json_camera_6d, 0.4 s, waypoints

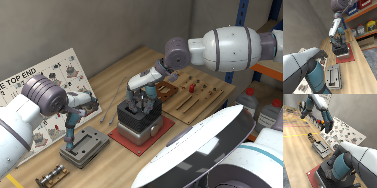R -2 53 1171, -1 84 53, -98 -11 15, 9, tips 21 37 153, 23 79 155, 9 54 93. L -187 104 1025, 1 76 65, -28 62 -73, 119, tips 21 31 142, 30 -147 143, 6 -148 143. Base. Camera 1786, -1 -76 -65
{"right": {"position": [-0.002, 0.053, 1.171], "rotation": [-0.185, 0.524, -0.832, -0.983, -0.109, 0.150], "gripper": 0.009, "thumb": [0.021, 0.037, 0.153], "index": [0.023, 0.079, 0.155], "middle": [0.009, 0.054, 0.093]}, "left": {"position": [-0.187, 0.104, 1.025], "rotation": [0.960, 0.175, -0.217, -0.279, 0.623, -0.731], "gripper": 0.119, "thumb": [0.021, 0.031, 0.142], "index": [0.030, -0.147, 0.143], "middle": [0.006, -0.148, 0.143]}, "base": [0.000, 0.000, 0.000]}

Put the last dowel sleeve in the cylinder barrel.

{"right": {"position": [0.005, 0.047, 1.180], "rotation": [-0.183, 0.530, -0.828, -0.983, -0.109, 0.148], "gripper": 0.012, "thumb": [0.021, 0.034, 0.154], "index": [0.023, 0.079, 0.155], "middle": [0.009, 0.054, 0.093]}, "left": {"position": [-0.186, 0.104, 1.026], "rotation": [0.960, 0.176, -0.216, -0.279, 0.622, -0.731], "gripper": 0.119, "thumb": [0.022, 0.031, 0.141], "index": [0.030, -0.147, 0.143], "middle": [0.006, -0.148, 0.143]}, "base": [0.000, 0.000, 0.000]}
